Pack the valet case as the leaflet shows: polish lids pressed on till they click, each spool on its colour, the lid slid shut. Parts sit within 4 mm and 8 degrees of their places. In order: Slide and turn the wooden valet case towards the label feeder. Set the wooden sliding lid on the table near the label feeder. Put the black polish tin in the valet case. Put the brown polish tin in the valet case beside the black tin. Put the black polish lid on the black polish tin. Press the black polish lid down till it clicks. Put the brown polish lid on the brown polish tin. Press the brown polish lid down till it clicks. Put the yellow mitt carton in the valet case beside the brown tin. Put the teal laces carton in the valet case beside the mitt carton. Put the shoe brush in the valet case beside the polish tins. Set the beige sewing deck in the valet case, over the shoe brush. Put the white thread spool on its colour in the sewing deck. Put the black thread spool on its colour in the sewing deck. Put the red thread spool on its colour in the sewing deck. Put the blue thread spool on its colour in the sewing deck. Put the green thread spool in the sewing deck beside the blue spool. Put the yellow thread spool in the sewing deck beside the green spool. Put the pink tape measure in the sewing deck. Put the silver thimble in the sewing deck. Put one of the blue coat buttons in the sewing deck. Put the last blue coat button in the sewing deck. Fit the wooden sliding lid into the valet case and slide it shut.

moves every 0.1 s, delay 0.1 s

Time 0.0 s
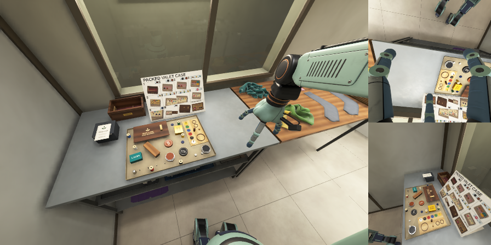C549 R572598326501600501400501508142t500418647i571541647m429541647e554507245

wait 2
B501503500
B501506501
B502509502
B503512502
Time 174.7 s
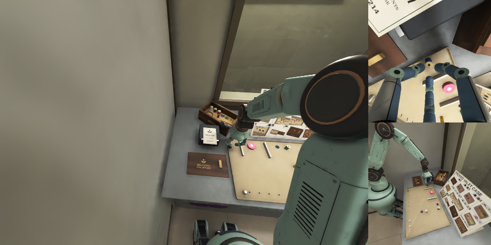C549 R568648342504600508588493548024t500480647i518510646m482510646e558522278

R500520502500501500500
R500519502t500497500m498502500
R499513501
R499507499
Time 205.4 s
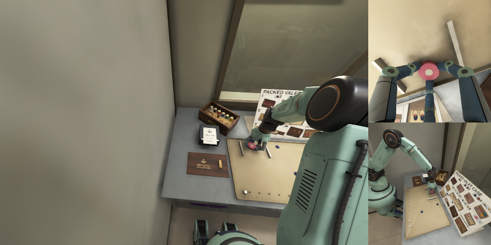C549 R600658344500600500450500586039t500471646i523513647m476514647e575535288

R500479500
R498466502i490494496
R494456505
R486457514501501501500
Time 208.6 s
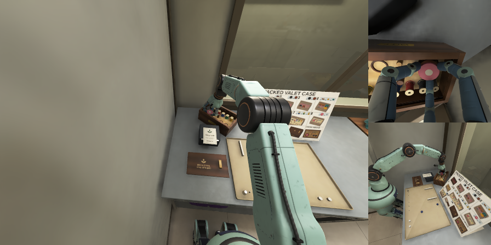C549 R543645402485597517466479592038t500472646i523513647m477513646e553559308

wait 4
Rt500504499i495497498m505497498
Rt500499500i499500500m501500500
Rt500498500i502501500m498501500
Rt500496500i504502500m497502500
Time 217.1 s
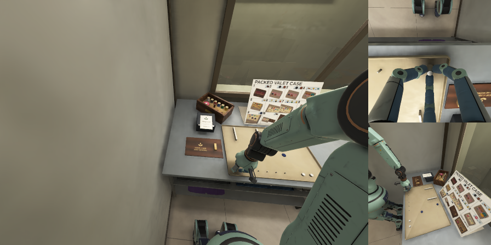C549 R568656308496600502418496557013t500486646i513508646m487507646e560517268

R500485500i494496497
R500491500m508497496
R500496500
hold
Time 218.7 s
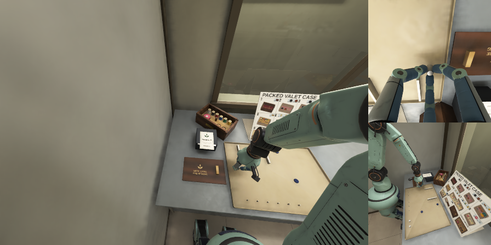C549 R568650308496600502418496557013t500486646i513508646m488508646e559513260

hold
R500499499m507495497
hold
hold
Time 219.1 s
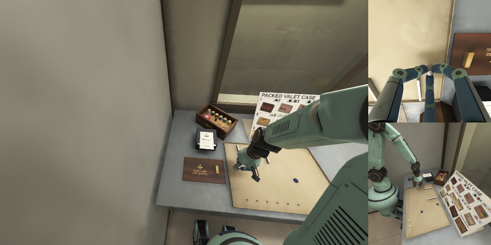C549 R568650308496600502418496557013t500486646i513508646m487507646e559513263

hold
hold
R500486500
R499472502500499500500
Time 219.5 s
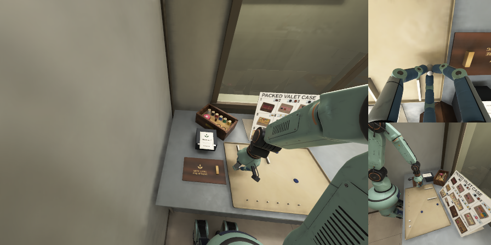C549 R568649308496600502418496557013t500486646i513508646m487507647e559513263

R497462508500496500500
R495459516500491500500
R493470524500486500500t500505498m508496496
R491485530500483500500
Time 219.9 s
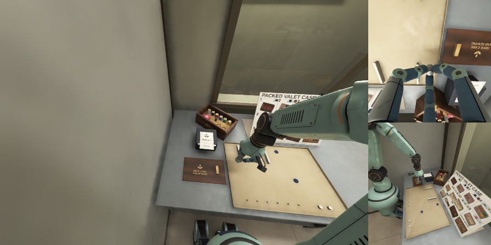C549 R567633313496600503413496549013t500486646i513508646m487507647e556509252

R490495533499482500500
R490499533500482500500
R490500532500482500500
R490500532501482500500
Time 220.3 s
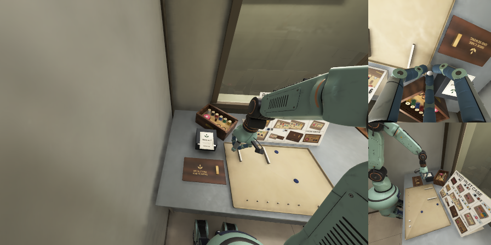C549 R562631327496600500403496523013t500486646i513507646m488507646e556512259

R490500532501482500500
R490500532500482500500
R490501532500482500500
R490501533501483500500
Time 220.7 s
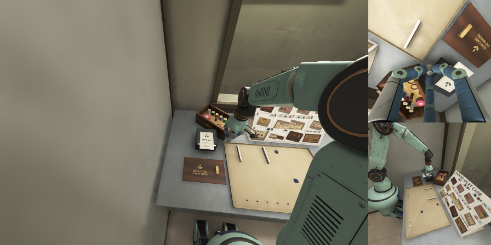C549 R558630341497600499400497495013t500486646i513507646m488507646e555517270

R490500532501483501500
R490500532501482501500
R491500532501482500500
R490500532500482500500
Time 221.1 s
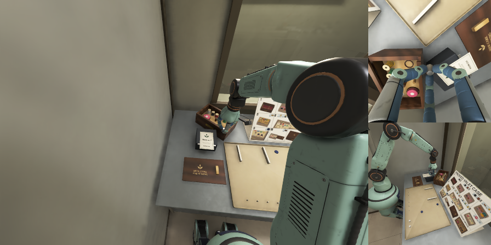C549 R553630356497600499405496469013t500486646i513507646m488507646e554524280

R490501532500483501500
R490501532501482501500
R490501532501482500500
R490502531501483500500
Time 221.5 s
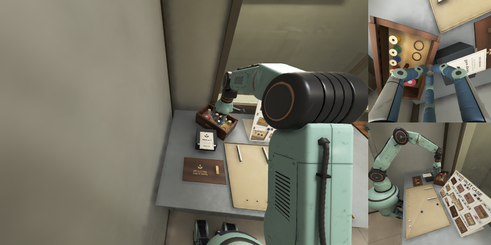C549 R549630370497600497417496444013t500486646i513507646m488507646e552533290

R492509527500486501500
R494515521500488501500
R497517513501493500500
R499514505501498500500
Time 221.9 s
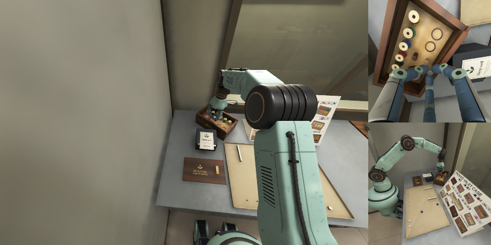C549 R545635380497600496431495428013t500486646i513507646m488507646e551544300

R499508500
hold
R500500500
hold
hold
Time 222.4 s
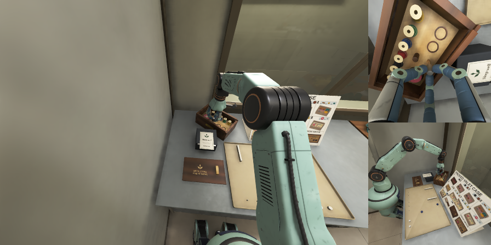C549 R545638381497600497431496428013t500486646i513507646m488507646e551546301

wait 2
R501508500501500501500i494495497m508496495
R502515501503499501500
R502515501
R501509500
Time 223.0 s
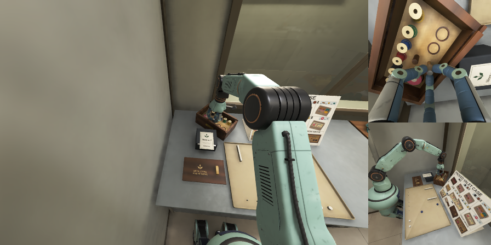C549 R546641381496600499431496427013t500486646i514507646m488507646e551547302

R500504500
R500501500
hold
hold
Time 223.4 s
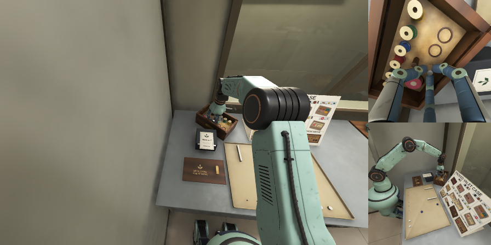C549 R546644381496600499432497427013t500486646i514507646m488507646e551547302

Rt500503499i496498499m503498499
Rt500501500i499500500m501500500
Rt500498500i502501500m498501500
Rt500497500m498501500
Ri502501499
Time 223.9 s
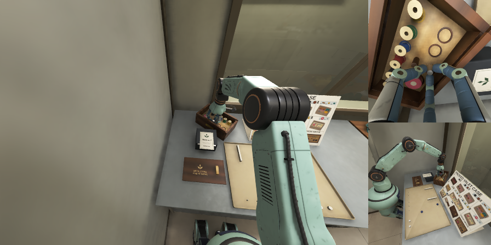C549 R546644381496600499432497427016t500485647i515508647m487508646e551547302

Rm499501500
Ri501500500
Ri500500501
R500494501m499501500
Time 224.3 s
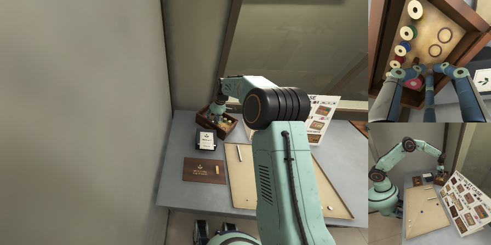C549 R546644381496600499432497427018t500483647i517508646m486508646e551547302

R500483501i499500500
R501478501t500499500
R501481501i500501500m499501501
R500488501
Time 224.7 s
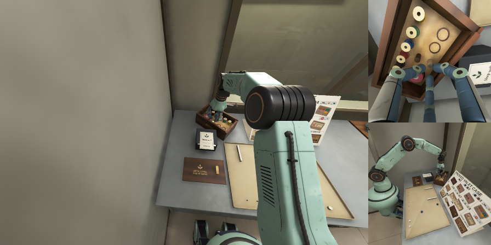C549 R546637382496600500432497427019t500482647i516508646m485509646e551545301

hold
Rm499500500
Ri500501500
hold
Rt500496501i503502501m497502501
Rt500481505i516509505m484509505
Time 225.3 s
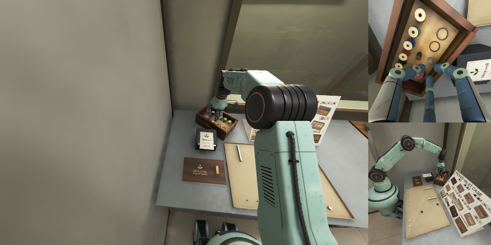C549 R546635382496600499432497427021t500481647i516509646m484509647e551545300

Rt500460505i535521505m465520505
Rt500449500i547527500m453527500
Rt500456495i541524495m459524495
Rt500474495
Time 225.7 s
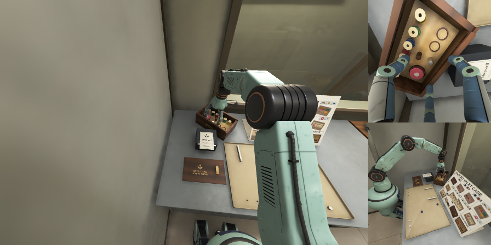C549 R546635382496600499432497427108t500437651i553531652m447531652e551545300

Rt500488497
Rt500495499
hold
hold
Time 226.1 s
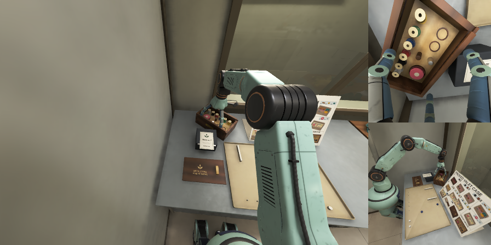C549 R546635382496600499432497427142t500418647i571541646m429541646e551545300

R506492495500502500500t500513500i489494500m511494500
R512485488500504500500t500513500
R522490479500506500500t500511500i490494500m510494500
R530499471499508500500t500507499i491494499m509494499
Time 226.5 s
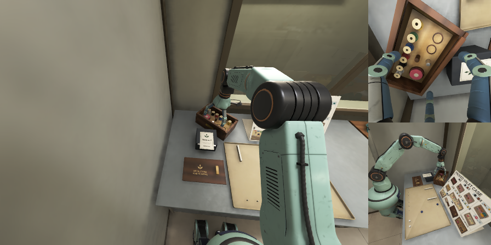C549 R550631378496600500429497430125t500429647i561535647m439536647e552541297

R535504467499509500500t500506500i490494500m510494500
R536505466499509499500t500505500i490494500m510494500
R536505466499509499500t500506500i489494500m511494500
R537505466499510499500t500507500i489494500m510494500
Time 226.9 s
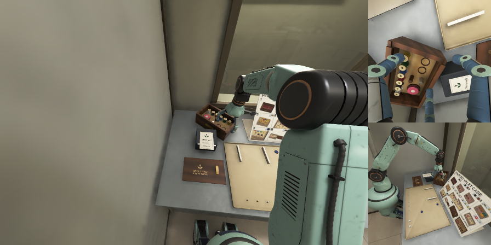C549 R565633364496600500420497440104t500436647i550529647m450529647e558531289

R536506466499510499500t500508500i489494500m510494500
R536506465499509499500t500509500i489494496m510494496
R536505466500509499500t500509499i490494491m510494492
R537505466500510499500t500509500i489493487m511494488
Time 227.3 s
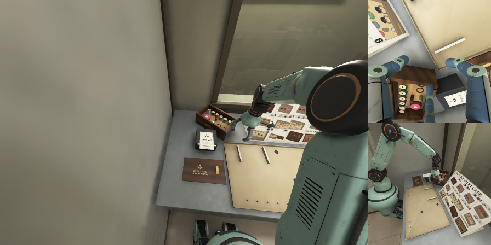C549 R581635349497600500412497453077t500446647i537521645m462522645e564525280

R537505466499509499500t500509499i490494490m511494490
R536506465499509499500t500512493i490494494m510494493
R536506466499510499500t500512490i492495498m509495497
R536505466499510499500t500513488i495497499
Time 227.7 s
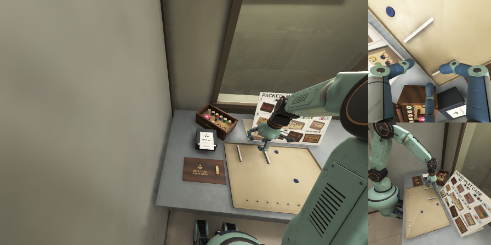C549 R598638334497600500406498466049t500459643i524514633m475514633e569521273

R536505466499509499500t500511492i497498500
R536505466499509499500t500509496
R536505466500509499500t500507498i499500500
R536506466500510499500t500505499
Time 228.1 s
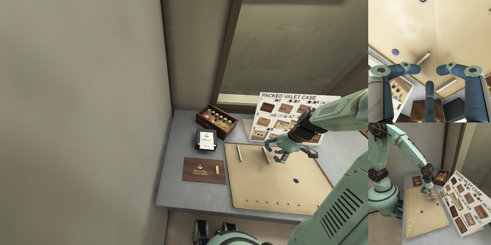C549 R614640319498600500402498480033t500473633i520511633m480512632e575519268

R536506466499510499500t500494502i497499499m503498499
R535507467499509499500t500502500i499500500m500499500
R534510468499509499500i501500500
R532514470500508499500i501500500m499501500
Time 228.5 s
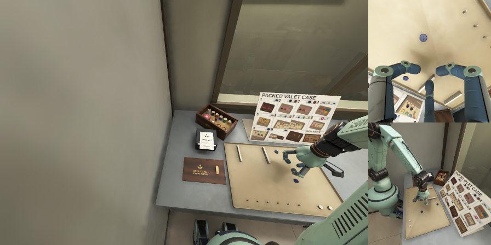C549 R630643304498600500400498495031t500473633i519511632m481511632e582520264

R524520478500506498500
R514525486499504499500
R506522494
R502515498
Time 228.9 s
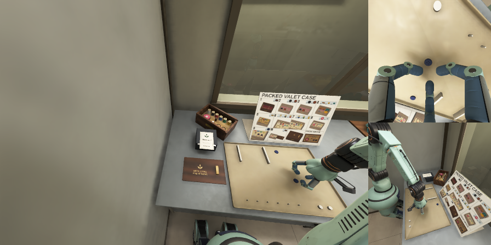C549 R639652295499600500400499503030t500477633i520511633m480512632e591524264

R500508499500500499500
hold
hold
hold
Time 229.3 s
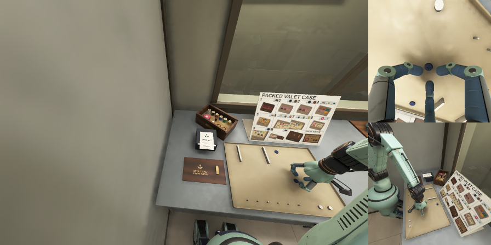C549 R639655295500600500400500503030t500477632i520511633m480512632e593526266

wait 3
R501509501
R501518502
R501519501
R501514500
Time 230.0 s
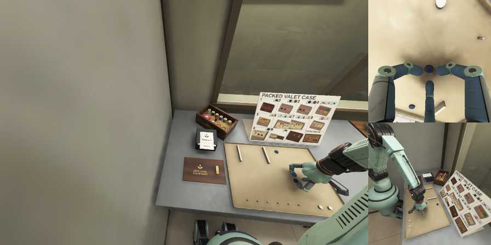C549 R640659295500600500400500503030t500477632i520511632m480512632e595528267

R500507500
hold
hold
hold
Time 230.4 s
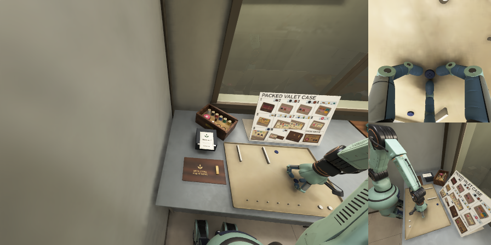C549 R640663295500600500400500503030t500477632i520511632m480512632e597530269

R500501500
hold
R500500500
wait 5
Rt500503500i497499500m502498500
Rt500504500i496498500m504498500
R500500499t500504500i496498500
Rt500504500i496498500m504498500
R500500500i496498500m504498500
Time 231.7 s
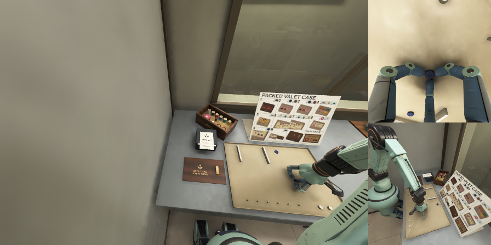C549 R640663295500600500400500503023t500481632i517510632m483510632e597530269

Rt500503500i496498500m504497500
Rt500503500i496497500m504497500
Rt500499500i499499500m501499500
Rt500501498i496498497m503498497
Rt500502497m504498496
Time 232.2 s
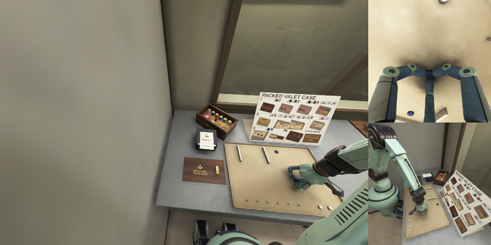C549 R640663295500600500400500503016t500483633i514508633m486508633e597530269

Rt500504498i495497497m505498497
R500497500
R500493500
R500486500
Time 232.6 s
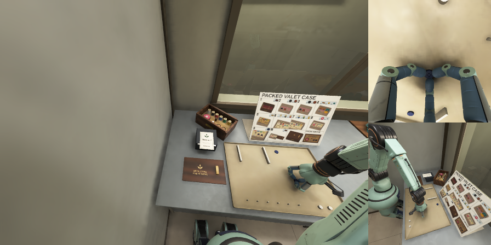C549 R640662295500600500400500503015t500483632i513507632m487508632e596530268

R500478500m504497498
R498466502500499500500
R494457506500497501500
R484461516499494501500
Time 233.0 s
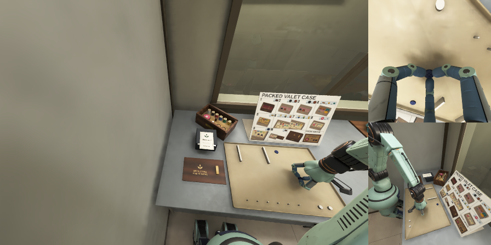C549 R639653295500600500400500503015t500483632i513507633m487508632e591524265

R472471527499491501500
R465484535498488502500
R463495537498487503500
R461500538499486503500
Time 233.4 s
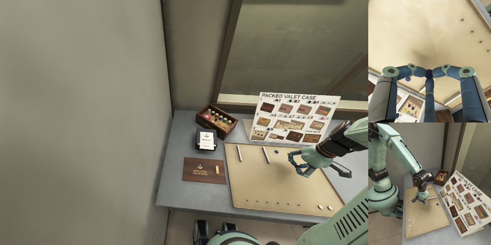C549 R629639306499600498401499490015t500483632i513507633m487508633e581519264

R462500537499487503500
R461500537499487503500
R461501537500487503500
R461501537500487503500
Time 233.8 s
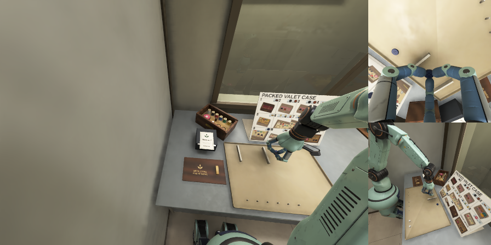C549 R611639322496600495405495470015t500483632i513507633m487508633e576521271

R461500537500487503500
R462500537500487503500
R462500537500487503500
R462500537500487503500
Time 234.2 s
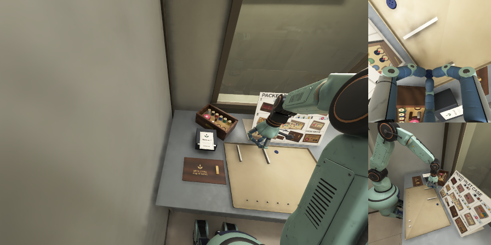C549 R594639338494600493413491451015t500483632i513507633m487508633e571525279

R462500537500487503500
R462501537500487503500
R461501537500487504500
R461500537500487504500
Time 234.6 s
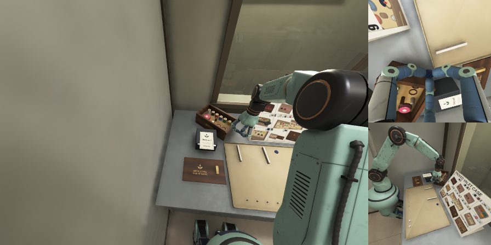C549 R577639355492599490425488435015t500483632i513507633m487508633e565532288

R463500536500487503500
R466502533500489503500
R472504527501491503500
R482507518501494502500
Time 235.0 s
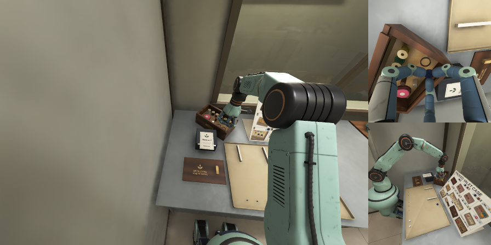C549 R560639370489599487439484422015t500483632i513507633m487508633e559543299

R491510508500497501500
R497508503m504496497
R499504501501500501500
hold
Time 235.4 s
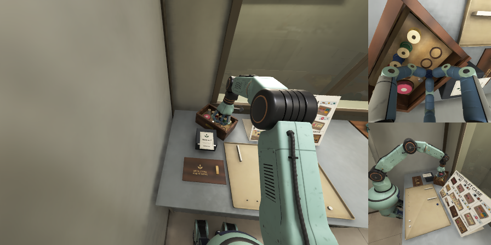C549 R554643375489598487445483418015t500483632i513507633m487508633e557549303

hold
hold
hold
hold
R501507500499499501500
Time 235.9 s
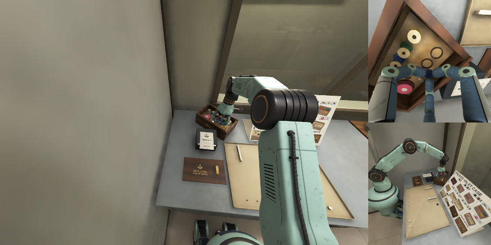C549 R554643376488598488445483418015t500483633i513507633m487507633e557549303

R502514501498497502500
R502514501498498502500
R501511501
hold
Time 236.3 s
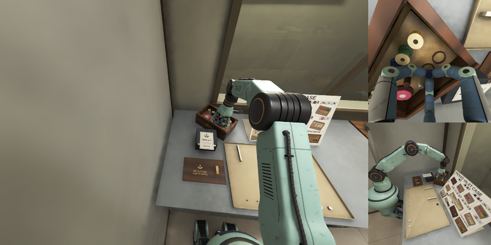C549 R555648376486598485447480417015t500483633i513507633m487507633e558553305

hold
hold
R500501500t500502499i498498498m502498498
Rt500499500i499500500m501500500
Rt500498500i502501500m498501500
